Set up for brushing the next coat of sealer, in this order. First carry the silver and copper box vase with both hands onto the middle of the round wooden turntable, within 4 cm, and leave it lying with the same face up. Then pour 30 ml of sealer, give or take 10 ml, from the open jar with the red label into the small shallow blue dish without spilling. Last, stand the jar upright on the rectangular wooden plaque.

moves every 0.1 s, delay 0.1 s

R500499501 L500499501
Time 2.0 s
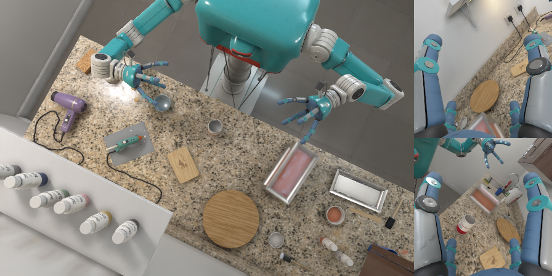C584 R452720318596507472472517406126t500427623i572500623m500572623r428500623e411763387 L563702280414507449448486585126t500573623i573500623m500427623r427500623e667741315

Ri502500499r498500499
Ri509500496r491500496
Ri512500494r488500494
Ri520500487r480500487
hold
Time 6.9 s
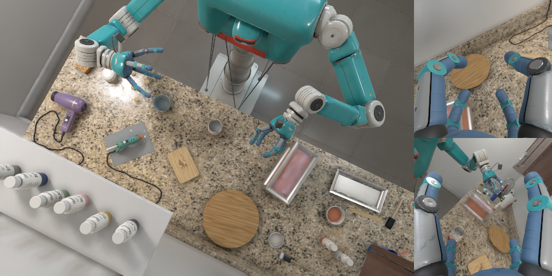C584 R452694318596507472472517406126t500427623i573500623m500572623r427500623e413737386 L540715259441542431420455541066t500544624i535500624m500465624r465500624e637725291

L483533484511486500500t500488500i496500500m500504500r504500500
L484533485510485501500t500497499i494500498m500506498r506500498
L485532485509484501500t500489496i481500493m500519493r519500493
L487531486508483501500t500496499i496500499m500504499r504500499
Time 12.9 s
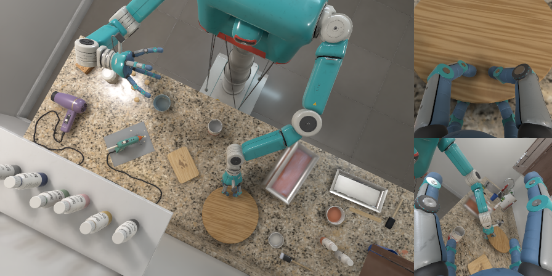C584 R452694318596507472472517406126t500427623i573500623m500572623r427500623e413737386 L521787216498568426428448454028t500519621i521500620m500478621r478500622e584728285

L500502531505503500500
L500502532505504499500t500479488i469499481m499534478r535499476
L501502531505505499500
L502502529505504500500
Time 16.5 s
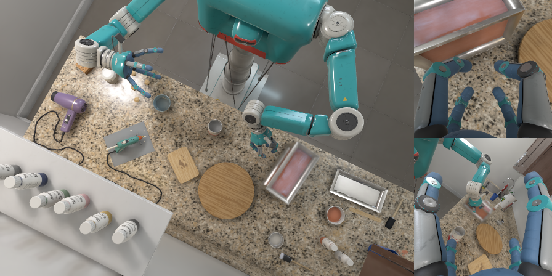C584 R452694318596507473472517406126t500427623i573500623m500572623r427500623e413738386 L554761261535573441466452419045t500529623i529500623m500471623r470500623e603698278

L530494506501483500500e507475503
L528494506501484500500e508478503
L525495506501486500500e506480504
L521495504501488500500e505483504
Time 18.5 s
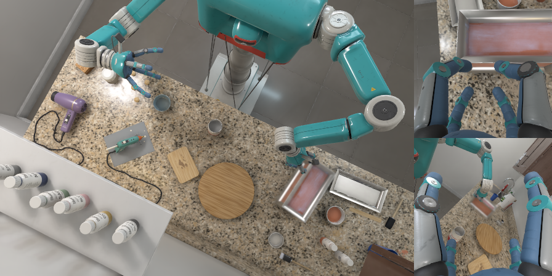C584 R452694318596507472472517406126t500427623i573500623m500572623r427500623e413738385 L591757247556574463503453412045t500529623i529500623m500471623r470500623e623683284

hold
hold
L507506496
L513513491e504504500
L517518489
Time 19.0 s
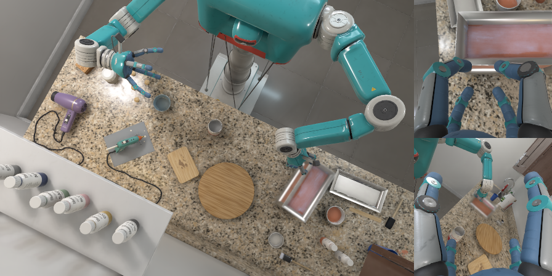C584 R452694318596507472472517406126t500427623i573500623m500572623r427500623e413738385 L591757247555574462503453412045t500529623i529500623m500471623r470500623e624683284

L516518490
L513515492
L509510495
L505505498
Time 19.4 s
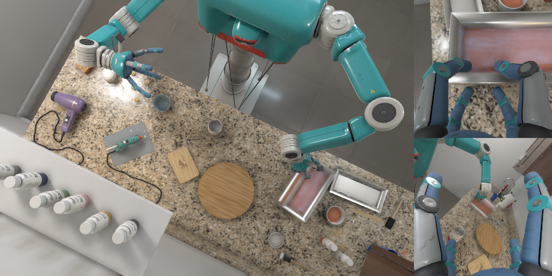C584 R452694318596507472472517406126t500427623i573500623m500572623r427500623e413737386 L598765242556574463503453412045t500529623i529500623m500471623r470500623e626687284

hold
hold
Lt500497500i496500500m500503500r504500500
Lt500496500i495500500m500504500
L500498501t500496500i495500500r505500500
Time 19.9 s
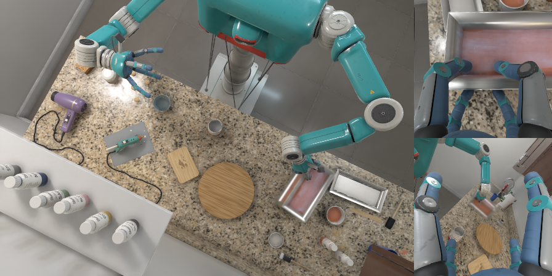C584 R452694318596507472472517406126t500427623i573500623m500572623r427500623e413737385 L600767241556574463503453412044t500529623i529500623m500471623r471500623e626688284

Lt500496500i495500500m500504500r505500500
Lt500496500i495500500m500504500r505500500
Lt500496500i495500500r505500500
Lt500496500i495500500m500504500r505500500
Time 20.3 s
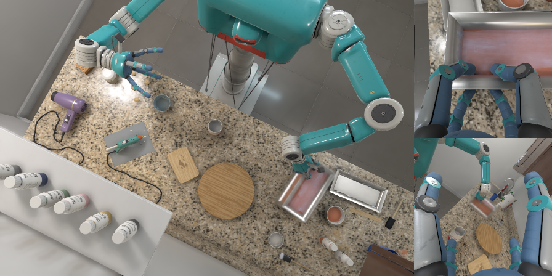C584 R452694318596507472472517406126t500427623i573500623m500572623r427500623e413737385 L599767241556574462503453412034t500523623i523500623m500476623r477500623e626687284

Lt500496500i495500500m500504500r505500500
Lt500496500i495500500m500504500r505500500
Lt500496500i495500500m500504500r503500500
Lt500496501i494500500m500504501r499500500
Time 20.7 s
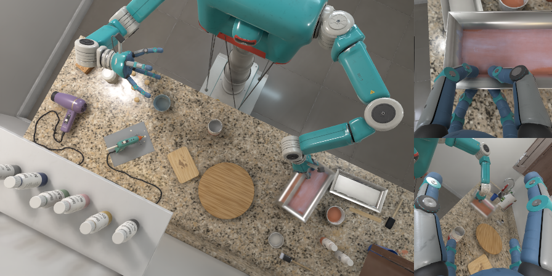C584 R452694318596507472472517406126t500427623i573500623m500572623r427500623e413737385 L599767241556574462503453412025t500518623i517500623m500480623r481500623e626687284

Lt500496500i499500499m500499500
Lt500496497i491500495m500508496r510500495
Lt500487491i478500486m500522487r525500486
Lt500483488i472500481m500528482r530500481
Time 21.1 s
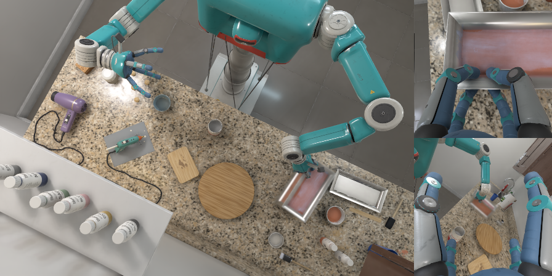C584 R452694318596507472472517406126t500427623i573500623m500572623r427500623e413737386 L600767241556574463503453412019t500515622i514500623m500482623r483500623e626687284

Li474500483m500526484r528500483
Lt500484491i474500483m500526484r527500483
Li473500482m500526483r528500482
Lt500484490i473500481r528500481
R502500500t500504500i495500500m500496500r505500500 L500498501t500483489i472500480m500527481r529500480
R508504497502502501500t500512500i487500500m500488500r513500500 L498498504m500528481r530500480
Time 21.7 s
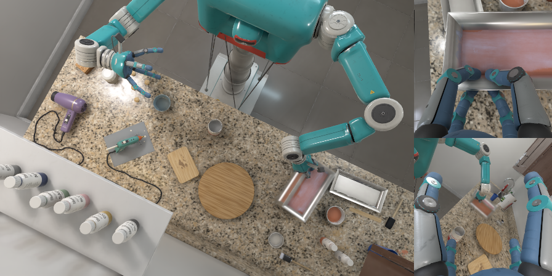C584 R452694317596507472472517406126t500428623i573500623m500572623r427500623e413737385 L600767241556574463503453412016t500513621i513500622m500484622r485500622e626688284

R517508493504503501500t500512500 L497498507500501500500t500482488i471500479m500529480r530500479
R525514488507505501500t500510499i489500499m500490499r511500499 L495498511500502500500i470500478r531500478
R532519483509507502500t500506500i489500500m500490500r511500500 L494498514500503500500t500481488m500530479
R538522480511508503500t500505500i488500500m500489500r512500500 L492498518500504500500t500479485i468500474m500533475r534500474
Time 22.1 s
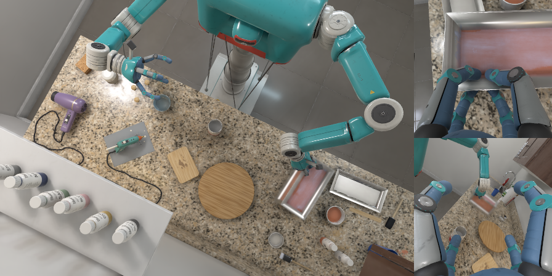C584 R460700313594511468466524409104t500441623i558500623m500559623r442500623e414740385 L598767244555574461501453412016t500513621i513500622m500484622r485500622e626687284

R541524479511508502500t500505500i488500500m500488500r512500500 L490498520500505500500i467500474
R543525478512509502500t500506500i488500500m500489500r512500500 L488498523500506500500
R543525477512509503500t500507500i488500500m500488500r512500500 L488498525500506500500
R542524478511509503500t500508500i488500500m500488500r512500500 L487498526500506500500e493497498
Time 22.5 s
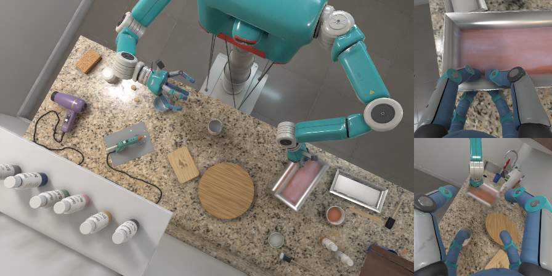C584 R477711303589521459454537419084t500448623i544500623m500545623r456500623e418742383 L593767252552574457495453412015t500513621i512500622m500484621r485500622e626687284

R543525477512509503500t500509500i488500500m500488500r512500500 L487499527500507500500
R542525477512509503500t500509500i495500500m500493500r505500500 L487498527500507500500
R542525477512509503500t500512500i495500500m500494500r505500500 L487498527501506500500
R543525477512509502500t500512500i497500500m500496500r503500500 L487498525500506500500
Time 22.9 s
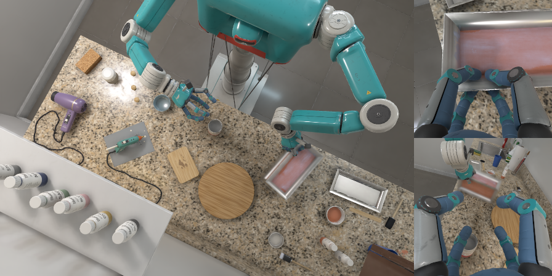C584 R495722292582533453442548433061t500459623i533500623m500534623r467500623e423742375 L587767263548574453487453413015t500513621i512500622m500484621r485500622e623687283

R543525477512509502500t500503499i493500498m500493498r507500498 L487499524500506500500
R542525477512509503500t500511496i480500493m500480493r520500493 L489499522500506500500
R542525477511509503500t500504499i496500499m500496499r504500499 L490498520501505500500
R542527477511509503500t500512497i489500496m500488496r511500496 L491498518500505500500
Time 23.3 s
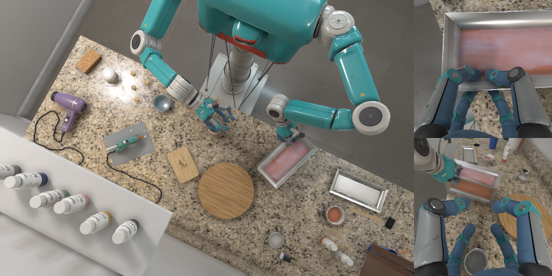C584 R513734282574545450433556451037t500471621i521500620m500521620r479500620e433740364 L582767273543574449480452414015t500513621i512500622m500484621r485500622e618688281

R539529478510508502500t500498502i510500503m500510503r490500503 L492498516500504500500
R535531480507505501500i509500503r491500503 L493499514500503500500e487501498
R532532482505504501500 L494499512501503500500
R526529485 L495498509500503500500
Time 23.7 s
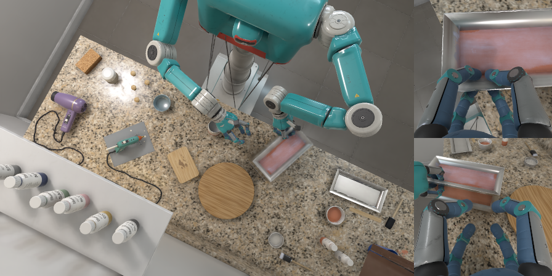C584 R529748272568553449428559465042t500471623i527500622m500527622r473500622e449740355 L578767279541574447476452415015t500513621i512500622m500484621r485500622e613689280

R521526488501501501500 L497498507500502500500
R515523491 L498498505
R511517494
R507509497
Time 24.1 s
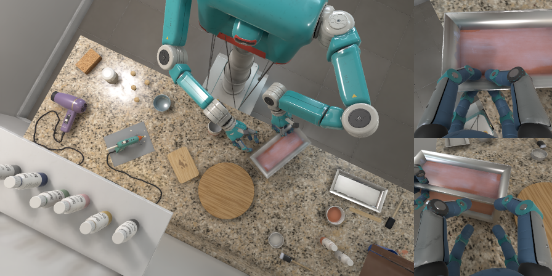C584 R538759267566555449426559467046t500470623i529500623m500529623r471500623e460742352 L577767281540574446474453416015t500513621i512500622m500484621r485500622e610690280

hold
Lt500479486i468499475m499533475r534499474
hold
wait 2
R500498501 Li468499475m499533474r534499474
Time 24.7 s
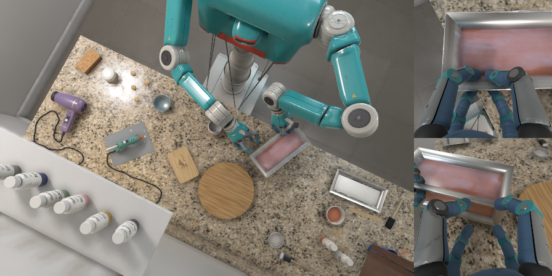C584 R539761266566555449426559467046t500470623i529500623m500530623r471500623e462743352 L577767281540574446474453416015t500513621i512500622m500484621r485500622e610690280

R500497501 Li468499475m499533474r534499474
Li468499475m499533474r534499474
Li468499475m499533474r534499473
Li468499475m499533474r534499473
Li468499475m499533474r534499474
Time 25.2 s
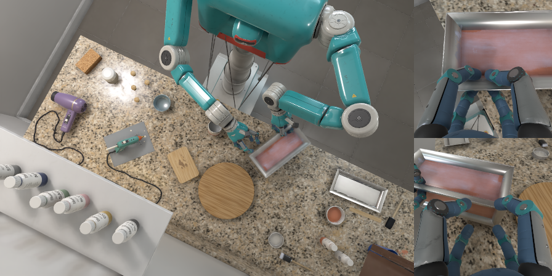C584 R539761266566555449426559467046t500470623i529500623m500530623r471500623e462743352 L577767281540574446474453416015t500513621i512500622m500484621r485500622e610690280

R502500501500502500500 Li468499475m499533474r534499474
R506502501500505500500 Li468499475m499533474r534499473
R511505500500507500500 Li468498475m499533474r534499473
R516508496500508500500 Li468498475m499533474r534498473
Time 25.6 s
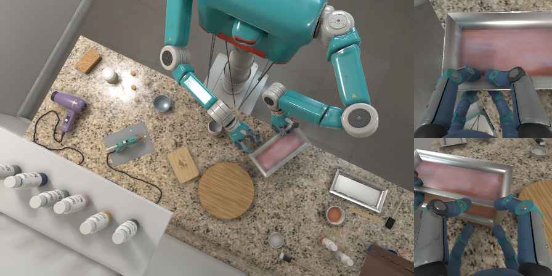C584 R540762266564555446425559471046t500470623i529500623m500530623r471500623e463743352 L577767281540574446474453416015t500513621i512500622m500484621r485500622e610690280

R517511492500507500500 Li468498475m499533474r534498473
R516511490 Li468498475m499533474r534498473
R512509491 Li468498475m499533474r534498473
R509507493 Li468498475m499533474r534498473
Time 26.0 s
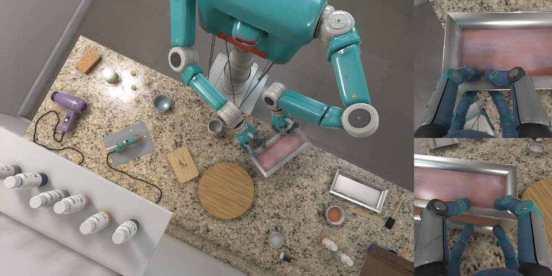C584 R547767263560555441423559477046t500470623i529500623m500530623r471500623e471744352 L577767281540574446474453416015t500513621i512500622m500484621r485500622e610690280

R505504496 Li468498475m499533474r534498473
R502500498 Li468498475m498533474r534498473
Li468498475m498533474r534498473
Li468498475m498533474r534498473
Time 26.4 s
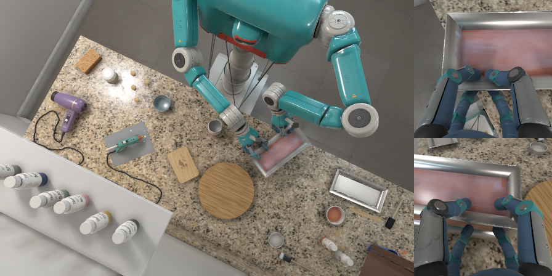C584 R549768261560555441423559477046t500470623i529500623m500530623r471500623e474743351 L577767281540574446474453416015t500513621i512500622m500484621r485500622e610690280

Rt500505500i495500500m500496500r505500500 Li468498475m498533474r534498473
Li468498475m498533474r534498473
Rt500505500m500496500 Li468498475m498533474r534498473
Rt500505500i495500500m500496500r505500500 Li468498475m498533473r534498473
Rt500505500i495500500m500496500r505500500 Li468498475m498533473r534498473
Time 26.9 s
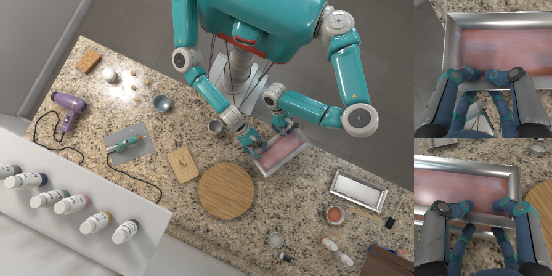C584 R548768261560555441423559477039t500474623i525500623m500527623r475500623e474743351 L577767281540574446474453416015t500513621i512500622m500484621r485500622e610690280

Rt500505500i495500500m500496500r505500500 Li468498475m498533473r534498473
Rt500505500i495500500m500496500r505500500 Li468498475m498533474r534498473
Rt500499500i495500500m500495500r505500500 Li468498475m498533474r534498473
Rt500499500i495500500m500495500r505500500 Li468498475m498533474r534498473
